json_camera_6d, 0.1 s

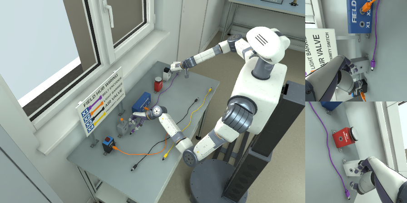R 176 -228 1760, 4 26 96, -99 -12 7, 17, tips 15 25 124, 15 69 126, 7 44 75, -10 40 66, -21 39 60. L -127 163 1396, -57 81 15, 63 55 -55, 16, tips 15 -25 124, 15 -69 126, 6 -43 74, -10 -40 66, -21 -39 60. Base. Camera 1201, 0 -69 -72
{"right": {"position": [0.176, -0.228, 1.760], "rotation": [-0.132, 0.958, -0.256, -0.991, -0.117, 0.072], "gripper": 0.017, "thumb": [0.015, 0.025, 0.124], "index": [0.015, 0.069, 0.126], "middle": [0.007, 0.044, 0.075], "ring": [-0.010, 0.040, 0.066], "little": [-0.021, 0.039, 0.060]}, "left": {"position": [-0.127, 0.163, 1.396], "rotation": [0.527, 0.214, 0.823, 0.633, 0.547, -0.548], "gripper": 0.016, "thumb": [0.015, -0.025, 0.124], "index": [0.015, -0.069, 0.126], "middle": [0.006, -0.043, 0.074], "ring": [-0.010, -0.040, 0.066], "little": [-0.021, -0.039, 0.060]}, "base": [0.000, 0.000, 0.000]}

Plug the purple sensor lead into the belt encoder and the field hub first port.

{"right": {"position": [0.203, -0.262, 1.801], "rotation": [-0.281, 0.926, -0.252, -0.951, -0.233, 0.202], "gripper": 0.016, "thumb": [0.015, 0.025, 0.125], "index": [0.015, 0.069, 0.125], "middle": [0.007, 0.043, 0.074], "ring": [-0.010, 0.040, 0.066], "little": [-0.021, 0.039, 0.060]}, "left": {"position": [-0.122, 0.162, 1.421], "rotation": [0.434, 0.171, 0.884, 0.758, 0.462, -0.461], "gripper": 0.016, "thumb": [0.015, -0.025, 0.124], "index": [0.015, -0.069, 0.126], "middle": [0.007, -0.044, 0.075], "ring": [-0.010, -0.040, 0.066], "little": [-0.021, -0.039, 0.060]}, "base": [0.000, 0.000, 0.000]}
